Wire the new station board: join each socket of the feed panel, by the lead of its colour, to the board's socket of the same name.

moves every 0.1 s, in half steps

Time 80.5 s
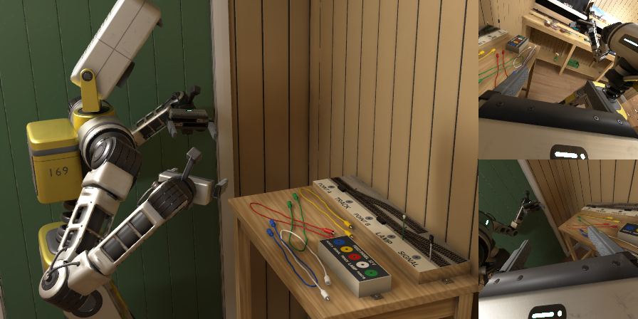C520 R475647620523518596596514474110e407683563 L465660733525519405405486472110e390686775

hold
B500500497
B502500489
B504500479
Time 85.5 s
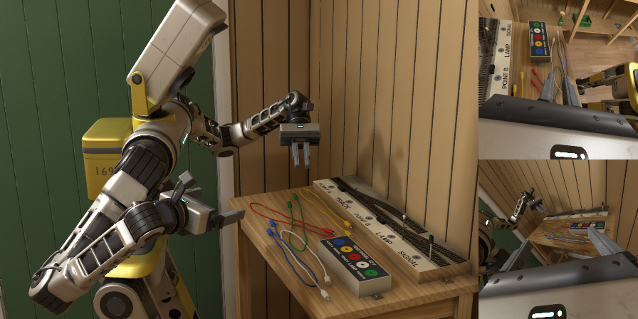C520 R488647584561518577576514436110e402683562 L541672693502564423400499496016e486674765

L560554519574478491500e565464479
L560558519574476500500e576468462
L567570519570476509500e579466451
L570580518562476514500e573460450
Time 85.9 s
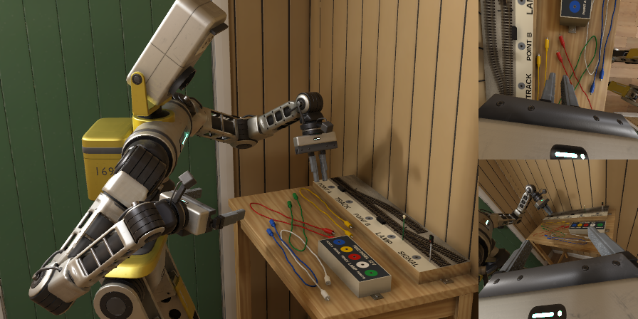C520 R488647584562518577576514436110e402683562 L555686697512595470402506481013e502667758

L564580515544478511500e551472459
L551576510523480507500e528496467
L533568506509488505500e509514478
L518554500502496501500
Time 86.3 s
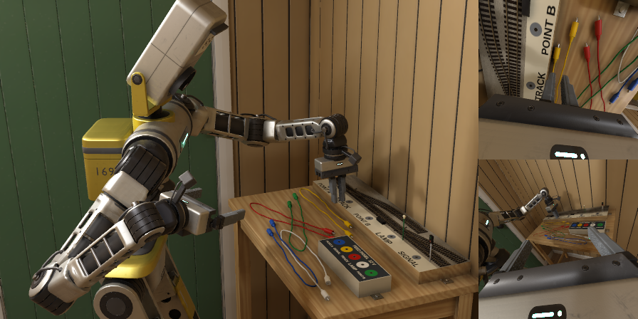C520 R488647584561518577576514436110e402683562 L567702700507600493405505469013e510664750

L507530499
hold
hold
hold
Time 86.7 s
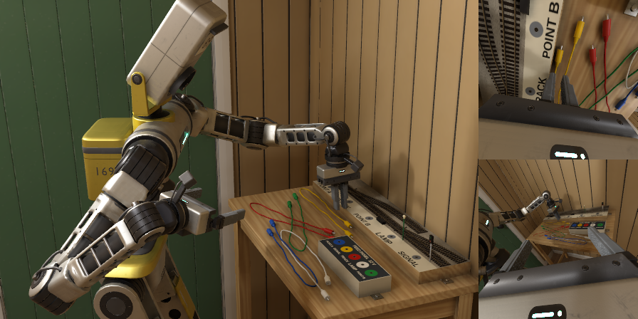C520 R488647584561518577576514436110e402683562 L568706700507600493405505468013e509666749

L501512498506498496500
L501524498512498495500
L503528499513500497500
L504526502512500499500
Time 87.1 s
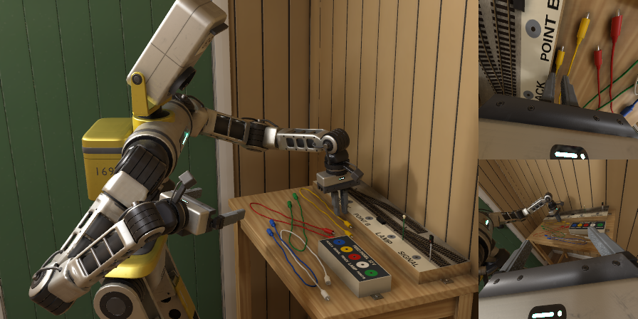C520 R488647584561518577576514436110e402683562 L568711700509600501406509468013e510667748

L504522502
L504520500
L502516501
L502516501
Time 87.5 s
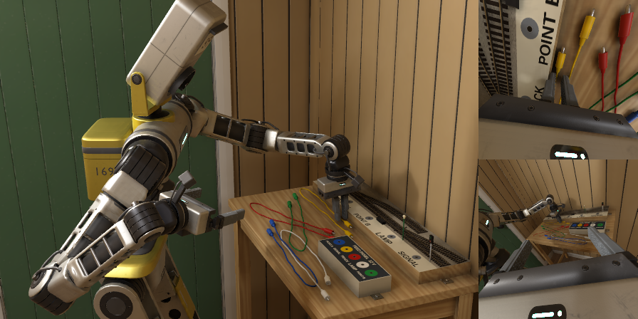C520 R488647584561518577576514436110e402683562 L568714700510599503406510468013e510668746

L502514501
L502510501
L499506502
L497504501
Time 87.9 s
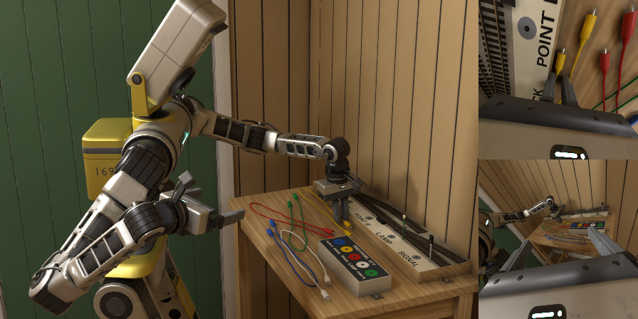C520 R488647584561518577576514436110e402683562 L568716700510599503406510468013e510668746

L495504497498500504500
L491504495498500508500
L486504493497500510500
L485504490497500510500
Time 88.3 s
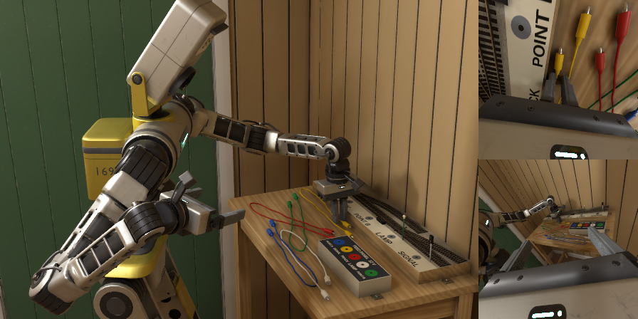C520 R488647584561518577576514436110e402683562 L566716699505600501405505468013e510668746

L483504489497500510500
L483504489496500507500
L485502490497500505500
L487500491
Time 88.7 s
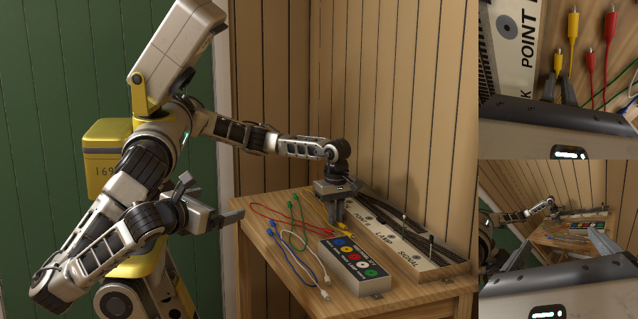C520 R488647584561518577576514436110e402683562 L563716697500600500405500468013e510669745

L492490494498500499500
L500478496491498495500
L506472492468496488500
L507474486447494481500
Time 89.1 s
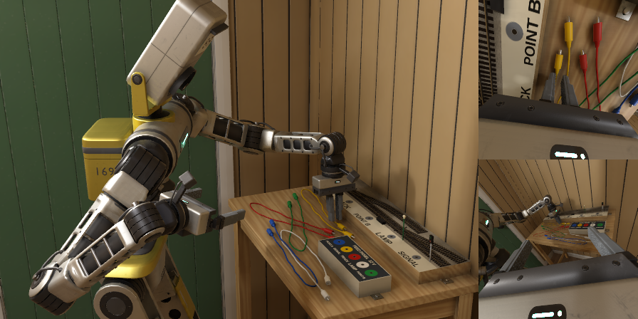C520 R488647584561518577576514436110e402683562 L564712695507598483406501466013e507669749

L510474485438494477500
L514474482437492474500
L518474482440492476500
L520476483449494481500
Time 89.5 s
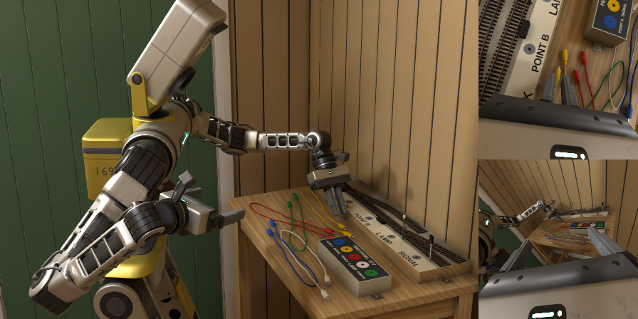C520 R488647584561518577576514436110e402683562 L567706691525578443408500460013e494674760

L514486491470496489500
hold
L502500501498500499500
hold
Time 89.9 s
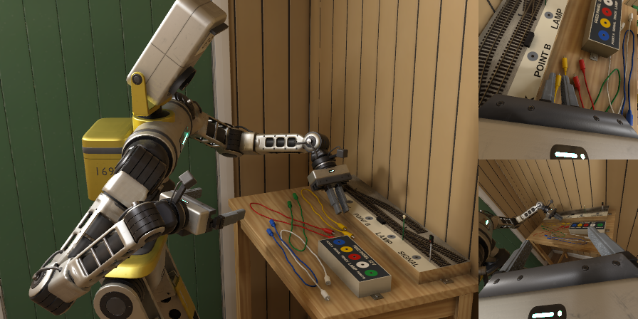C520 R488647584561518577576514436110e402683562 L568705691528572436409500459013e490675761

L500502500
hold
hold
hold
L498500499
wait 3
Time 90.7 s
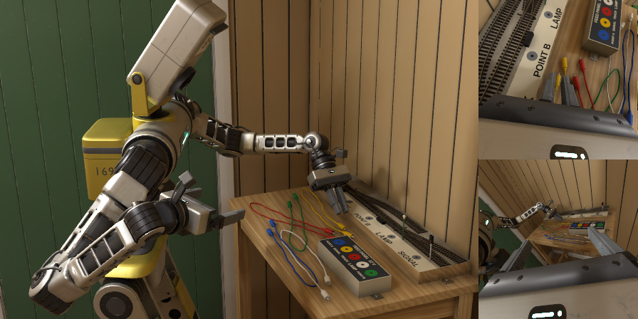C520 R488647584561518577576514436110e402683562 L568705690528572436409500459013e490676761

L499516493500500500507
L499530488e496520487
L499534488
L501530494
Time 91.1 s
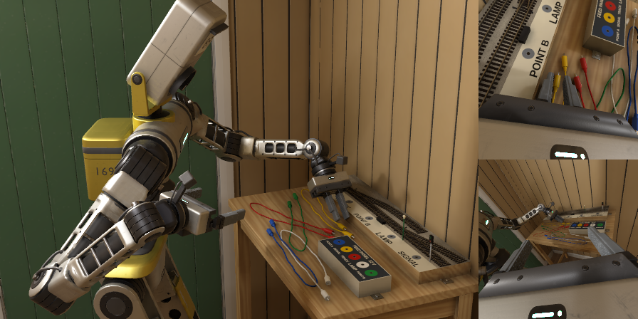C520 R488647584561518577576514436110e402683562 L568710689528572436409500459020e490679759

L499526497
L498520499
L500510500
hold
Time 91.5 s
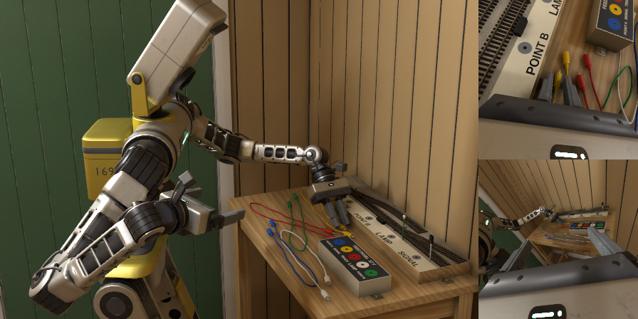C520 R488647584561518577576514436110e402683562 L568714688528572436409500459020e489680758

hold
L500502500500500500480
hold
hold
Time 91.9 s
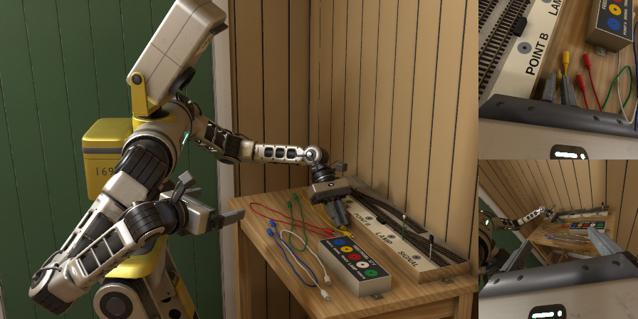C520 R488647584561518577576514436110e402683562 L567714688528572436409500460011e489680758

hold
hold
hold
L504476497503504495500
L504450493507510486500
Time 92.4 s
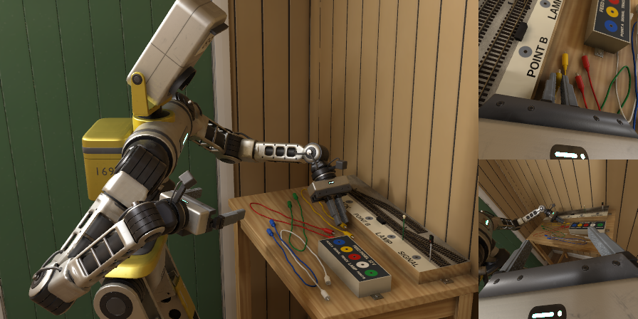C520 R488647584561518577576514436110e402683562 L568711688529572436408503462011e490679759

L511428483515518472500
L519420472522528457500
L528426458527536451500
L533436449531538448500
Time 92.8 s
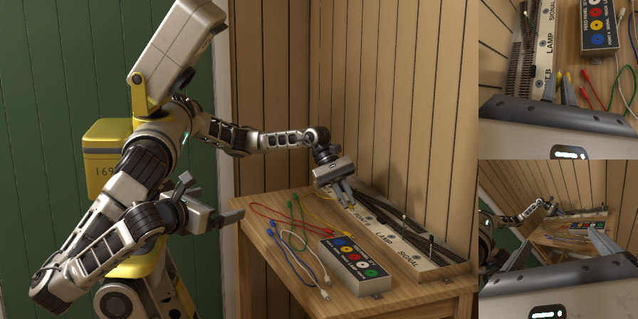C520 R488647584561518577576514436110e402683562 L573694680538572442409538487011e496674757

L535448446535538449500
L536458444539538450500
L536468442541540451500
L537476441542540454500
